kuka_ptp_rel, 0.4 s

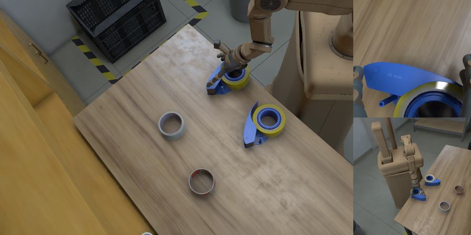R joints 92 71 114 15 -53 120, 42 -380 68, -3 -64 -77, -95 26 -18, 106, tips 0 -64 122, 10 63 124, -10 62 123. Torso joints 520. Camera 606 -277 1082, -35 -20 -92, -10 98 -18

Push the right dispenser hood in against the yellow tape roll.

PTP_REL {A1 -0.07, A2 -2.77, A3 1.34, A4 -0.43, A5 1.70, A6 -0.50}
SET_thumb({thumb_x 0.0, thumb_y 5.0, thumb_z 0.0})
SET_index({index_x 0.0, index_y -4.9, index_z -1.1})
SET_middle({middle_x 0.0, middle_y -4.7, middle_z -0.1})
